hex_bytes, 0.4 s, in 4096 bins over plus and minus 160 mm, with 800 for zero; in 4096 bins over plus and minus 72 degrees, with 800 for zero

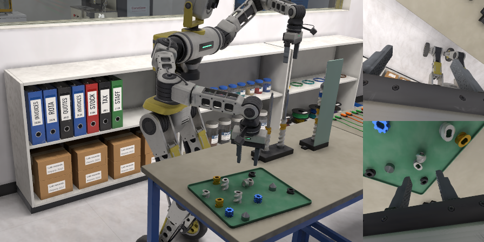R 253 635 1306, 6 98 19, -95 0 31, 46. L 522 409 1929, 0 100 0, -56 0 -83, 110. Base. Camera 741, 2 36 93, 100 -4 0

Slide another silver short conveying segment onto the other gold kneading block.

85A80787F8736D194D94B800800800800800800000800800800
